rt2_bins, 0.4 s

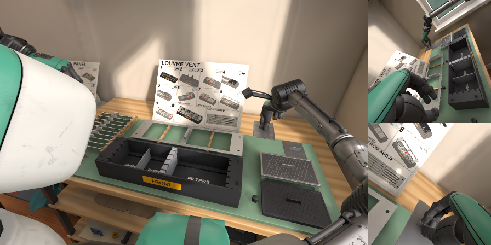R 663 -423 108, 8 -1 -100, 99 -15 8, 0, tips 15 40 124, 24 54 125, 6 54 126, -9 41 57, -21 41 52. L 513 202 266, 5 -20 -98, -26 94 -20, 14, tips 15 -32 124, 24 -61 126, 7 -61 125, -10 -40 66, -21 -39 59. Base. Camera 24 -216 499, 84 12 -52, 14 -99 -1

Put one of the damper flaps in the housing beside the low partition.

0 105 192 141 128 127 128 255 128 128 128 128 128 128 128 128 128 128 129 127 128 128 128 128 128 128 128 128 128 218 128 128 128 128 128 128 128 128 128 128 128 128 128 128 128 128 128 128
